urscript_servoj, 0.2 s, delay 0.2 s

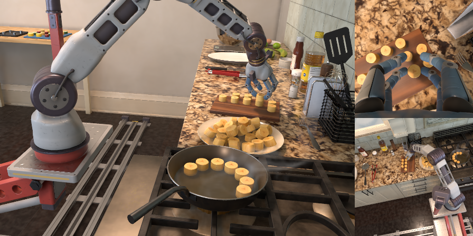R joints -24 38 84 27 34 40, 936 363 998, 28 41 -87, 82 -57 0, 26, tips 18 -21 147, 18 21 146, -18 22 147, -18 -22 147. Torso joints 397. Base. Camera 742 -868 1398, -10 91 -40, 99 12 3
servoj([-0.4235, 0.6707, 1.4658, 0.4666, 0.6006, 0.7023])
rq_move(203)
set_thumb([0.018, -0.021, 0.147])
set_index([0.018, 0.021, 0.146])
set_middle([-0.018, 0.022, 0.147])
set_ring([-0.018, -0.022, 0.147])
set_torso([0.397])
set_base([0.000, 0.000, 0.0000])

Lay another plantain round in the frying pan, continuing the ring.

servoj([-0.4112, 0.6441, 1.4870, 0.4707, 0.6098, 0.6895])
rq_move(201)
set_middle([-0.018, 0.020, 0.146])
set_ring([-0.018, -0.019, 0.147])
set_base([0.000, 0.000, -0.0002])
